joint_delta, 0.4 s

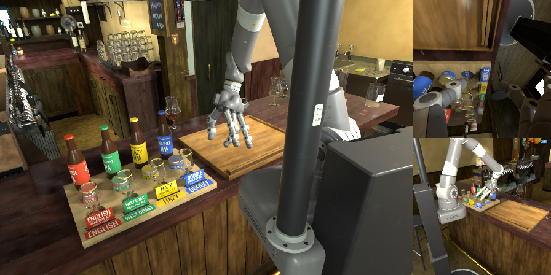R joints -32 20 -34 119 15 74 119, 452 117 169, -21 35 -91, -95 -31 10, 69, tips 0 -46 176, 30 124 157, 0 46 178, -30 124 157. Torso joints 987. Base. Camera -376 403 622, 85 -25 -46, -29 -95 -4

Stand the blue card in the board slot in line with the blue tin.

R574515481423425604427511t500494500i500500500m500505500r500500500 B500500500
